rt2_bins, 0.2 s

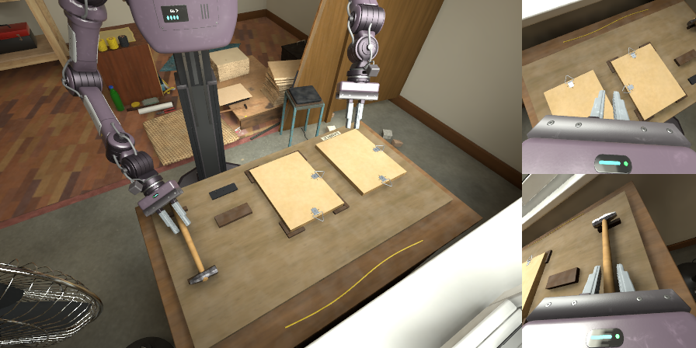R 518 -141 45, 74 38 -55, 18 -91 -38, 29. L 419 413 210, 54 -20 -82, -35 -94 0, 14. Base. Camera 945 -49 716, -62 21 -76, 29 96 2

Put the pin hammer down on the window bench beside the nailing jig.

0 129 126 135 128 128 128 189 128 128 128 128 128 128 223 128 128 128
